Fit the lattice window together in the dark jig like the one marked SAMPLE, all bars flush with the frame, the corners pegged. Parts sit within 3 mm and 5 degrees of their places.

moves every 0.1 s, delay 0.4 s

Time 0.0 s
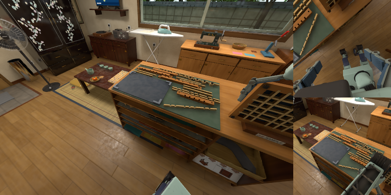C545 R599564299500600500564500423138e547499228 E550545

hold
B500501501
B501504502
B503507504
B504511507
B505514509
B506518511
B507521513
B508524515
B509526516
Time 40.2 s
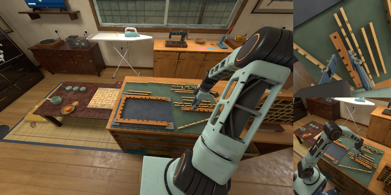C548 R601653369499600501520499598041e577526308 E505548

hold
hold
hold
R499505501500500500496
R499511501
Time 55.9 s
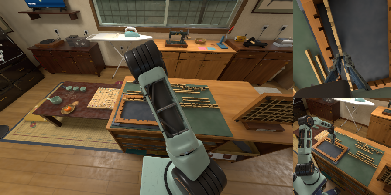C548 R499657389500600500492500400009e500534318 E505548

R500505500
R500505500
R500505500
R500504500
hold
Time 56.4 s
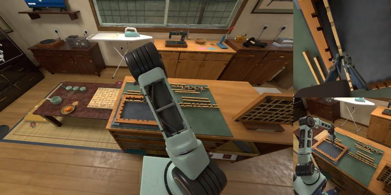C548 R499660389500600500492500400009e499535319 E505548

hold
R500500500
hold
hold
hold
R500500500500500500511
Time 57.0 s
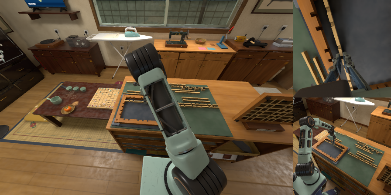C547 R499661389500600500492500400009e499536320 E505548

hold
hold
hold
R500499500
R500493500
R500487500
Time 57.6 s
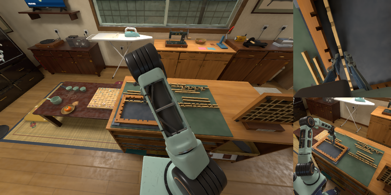C548 R499661389500600500492500400020e499536320 E505548

R500484500
R503485501
R517489507501500500500
R533493515503500500500
R543497520504500500500
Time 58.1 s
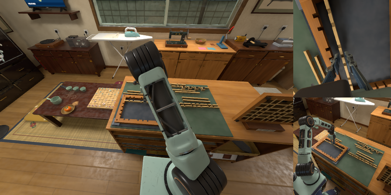C548 R499656389500600501492501400020e500533318 E505548

R547500522504500499500
R547501522504500499500
R548500522504500500500
R548499522504500500500
R548500522505500499500
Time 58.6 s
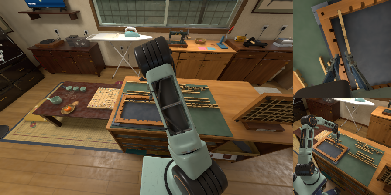C547 R517653397501600506492506400020e508532321 E505548

R548500522505500499500
R548499522505500500500
R547500522504500500500
R547500521504500499500
R548500522505500499500
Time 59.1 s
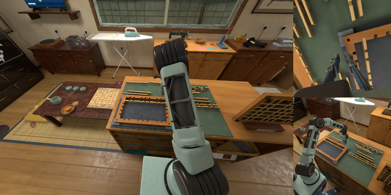C548 R543652409501599513492513401020e522535328 E505548

R548500522505500499500
R548500522505500499500
R546500522505500500500
R547499522505500500500
R547500521504500500500
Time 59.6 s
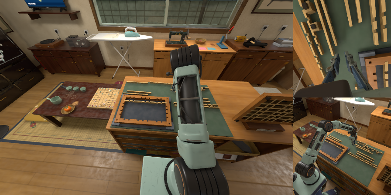C548 R572652422502598521493521403020e538543335 E505548

R545500520504500499500
R540500519504500499500
R530500514504500500500
R520500509
R509499505
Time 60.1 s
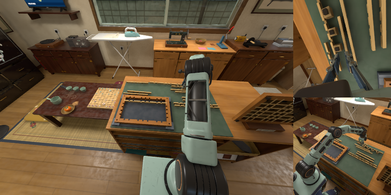C548 R598652433503596528493528404020e555556339 E505548

hold
hold
hold
R500506501
R500513503500501499500
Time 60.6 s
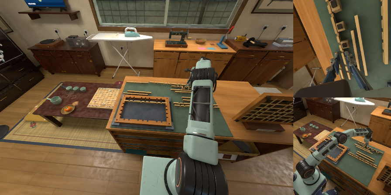C548 R605652436502595531493531405020e563564340 E505548

R501519506
R500520507
R501519506
R501513504
R501508503
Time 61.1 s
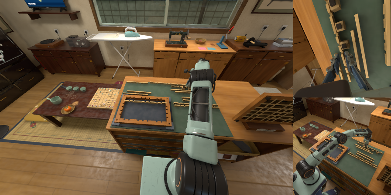C547 R605657438503595531492531405020e563569341 E505548

R500505502
hold
hold
hold
hold
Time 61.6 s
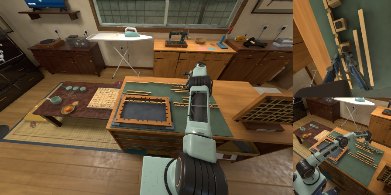C548 R605664440503595531492531405020e565577342 E505548

R500500500500500500480
hold
hold
hold
hold
hold
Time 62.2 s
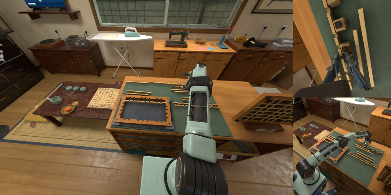C548 R605664440503595531492531405012e565577342 E505548

R500498500
R500489500
R500478500
R499474500
R498476499
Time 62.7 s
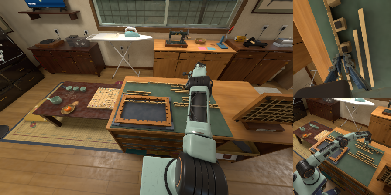C548 R605664440503595531492531405009e565577342 E505548

R487479493499500500500
R473482486498500500500
R460488480497500500500
R454497476496500500500
R452500474495500500500e463469492
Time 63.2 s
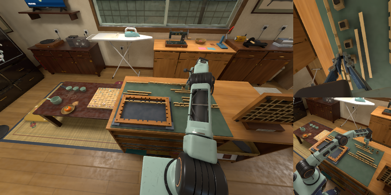C548 R604653439503595531492531405009e562566341 E505548

R451500473495500501500e464473491
R451500474495500501500
R452501475495500500500
R452500475495500500500
R451500475496500501500
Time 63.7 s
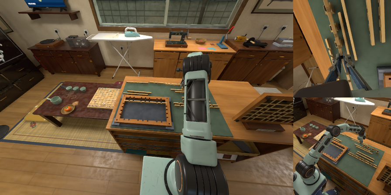C548 R581648428503597526493526404009e543545336 E505548

R451500474496500501500
R452500474495500500500
R451500475495500500500
R450500475495500501500
R451500474496500501500
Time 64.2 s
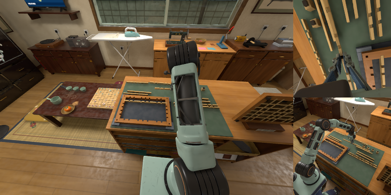C547 R551649412502598518492518402009e526535328 E505548

R451500474496500501500
R450499474496500501500
R451500475495500500500
R451500475495500500500
R452500475496500501500
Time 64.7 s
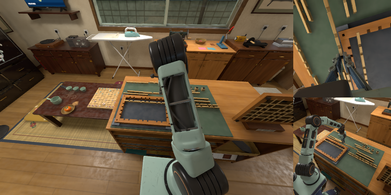C548 R527649400502599511492511401009e512529320 E505548

R454502475496500501500
R459506478496500501500
R472512486
R486514493499500500500
R495510498
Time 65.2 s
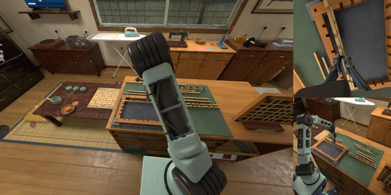C547 R500649386501600504492504400009e500527312 E505548

hold
hold
hold
hold
R500501500499500500500
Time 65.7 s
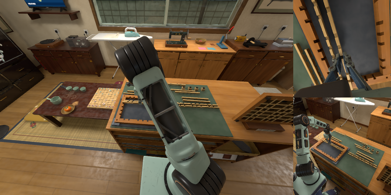C548 R489654381501600501492501400009e496530311 E505548

R500503500
R500505500
R499505500
R500505500
R500505500
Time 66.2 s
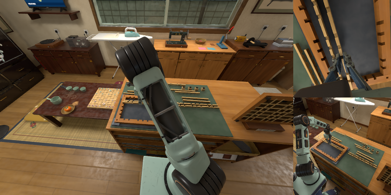C548 R490655381501600500492500400009e496530312 E505548

R500506500
R500506500
R500506500
R500505500
R500506500
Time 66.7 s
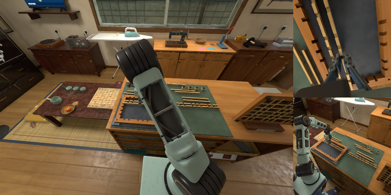C547 R489658381501600500492500400009e495532313 E505548

R500505500
R500503500
hold
hold
R500500500
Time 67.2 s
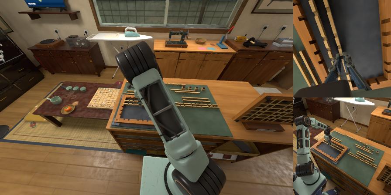C547 R489660381501600500492500400009e495533314 E505548

hold
hold
hold
R500500500500500500511
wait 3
R500498500
R500492500
R500486500
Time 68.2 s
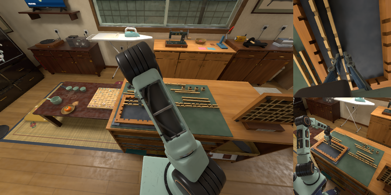C548 R489660381501600500492500400020e495533314 E505548

R500484500
R505486505
R517490517502500500500
R528495529504500500500
R535498536505501500500
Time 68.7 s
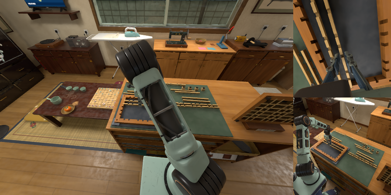C547 R489656381501600500492500400020e495531312 E505548

R537500538506501500500
R538500539506501499500
R538500539506501499500
R539500539506501499500
R538500539507500500500
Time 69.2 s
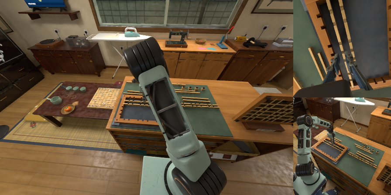C548 R504653396501600507491507401020e503533319 E505548

R539500540507500500500
R539500540507501499500
R538499539507501499500
R538499539507501499500
R538500538506501499500
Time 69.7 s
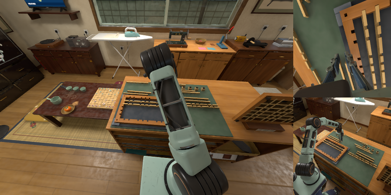C547 R523653415502599517490517402020e514540329 E505548

R538500538506501499500
R536500537506501499500
R530500532506500500500
R523500524505500500500
R514500515
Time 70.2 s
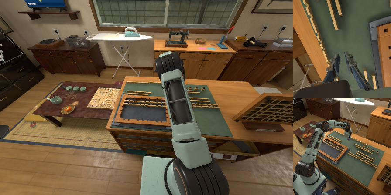C548 R545652437504596527489527404020e527553339 E505548

R506500507
hold
hold
hold
R499505502501500499500
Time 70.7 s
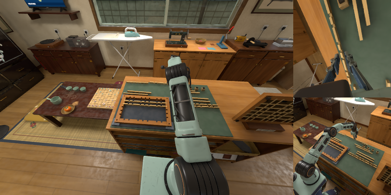C548 R558653450504594533488533407020e536564343 E505548

R500512504
R501519506
R501520508
R501518507
R501513505
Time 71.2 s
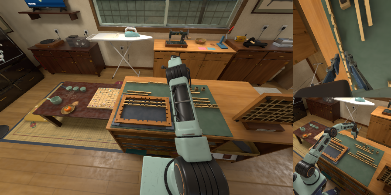C547 R558654450505594534489535407020e535565344 E505548

R501508503
R500504502
hold
hold
hold
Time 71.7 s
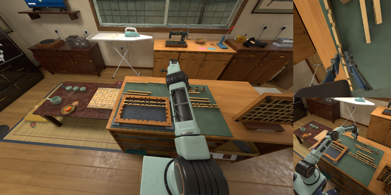C548 R559663454506594534489535407020e538575346 E505548

R500500500500500500480
hold
hold
hold
hold
hold
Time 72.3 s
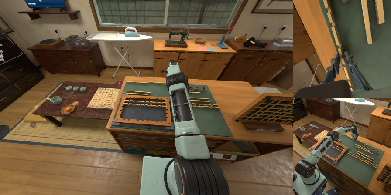C548 R559664454505594534489535407012e538576346 E505548

R500495500
R500484500
R499476500
R500474500
R495477494499500500500
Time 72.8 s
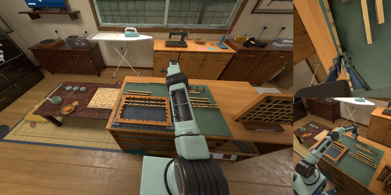C548 R559663454505594534488535407009e538575346 E505548

R487480483498500501500
R478485471496500501500
R472492461495500500500
R470498457494500500500
R468500455494499500500
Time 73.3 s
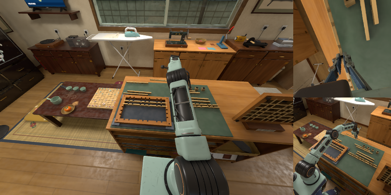C548 R557652452505594534489534407009e535563343 E505548

R469501455493499501500
R469500456493499501500
R469500457494500501500
R468500456494500501500e478480479
R469500457493499500500
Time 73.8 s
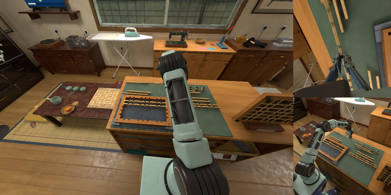C548 R541648430504596526489526404009e521542333 E505548

R470500457493499500500
R469500456494499501500
R469500457494500501500
R468500457494500500500
R469500458494499500500
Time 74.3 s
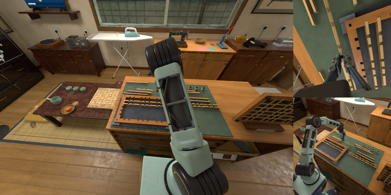C548 R523648406502599516490516402009e510530321 E505548

R469501458494499501500
R472504460494499501500
R477509468495499500500
R487513482497500500500
R494513493
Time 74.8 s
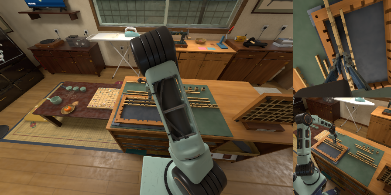C547 R505648380501600505492505401009e503523309 E505548

R498507498
R500501500
hold
hold
R500500500499500500500
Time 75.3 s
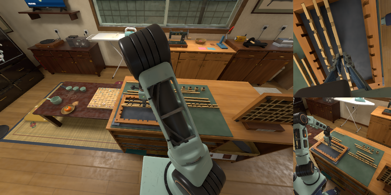C548 R498654371501600500492500400009e500523307 E505548

R500502501498500500500
R500504501498500500500
R500505500
R500505500
R500505500
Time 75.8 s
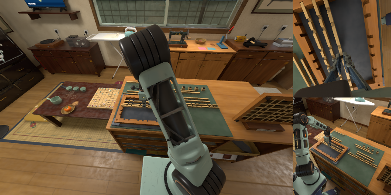C547 R498654371501600499492499400009e500524308 E505548

R500506500
R500506500
R500505500
R500505500
R500505500
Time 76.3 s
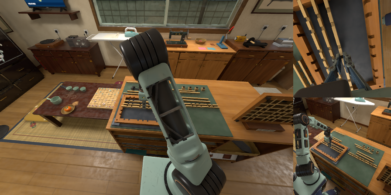C548 R498656371501600498492498400009e499525309 E505548

R500506500
R500504500
R500502500
hold
hold
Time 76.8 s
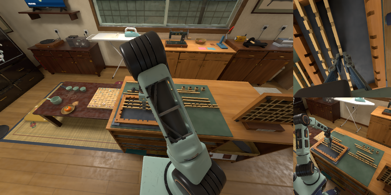C548 R498659371501600498492498400009e499527311 E505548

R500500500
hold
hold
hold
R500500500500500500511
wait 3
R500498500
R500493500
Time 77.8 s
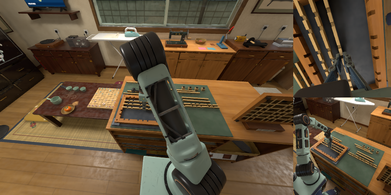C548 R498660371501600498492498400011e499527311 E505548

R500487501
R500485501
R506487502
R522491503
R538495505
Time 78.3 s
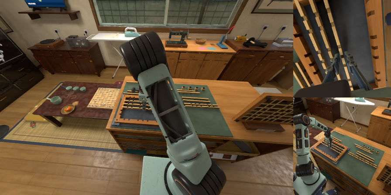C548 R498657371501600498492498400020e500525309 E505548

R547499507
R550501507
R551501508
R552500508501499500500
R551500507
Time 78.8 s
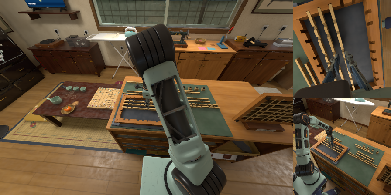C547 R512653373501600498492498400020e507523311 E505548

R552500507
R552501508
R552501508
R552501507501500499500
R551501507
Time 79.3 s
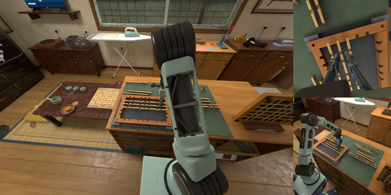C547 R537653377500600499493499400020e520523317 E505548

R551501508
R552501508
R552500507501500500500
R550500507
R548501507
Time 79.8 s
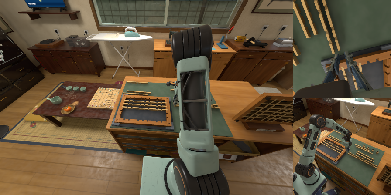C548 R569653381500600499493499400020e535527323 E505548

R541501506
R531500504
R518500503501499499500
R508500502
hold
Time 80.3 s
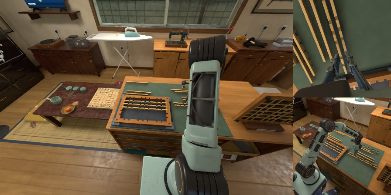C548 R595654384500600500493500400020e550534328 E505548

hold
R500506499500500500494
R500512499
R500515500
R499514500
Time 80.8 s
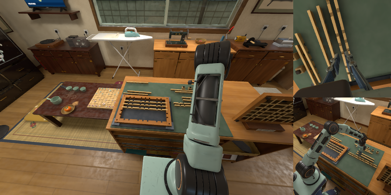C548 R600654385501600501494501400020e553536328 E505548

R500509500
R500506500
R500505500
R500505500
R500504500
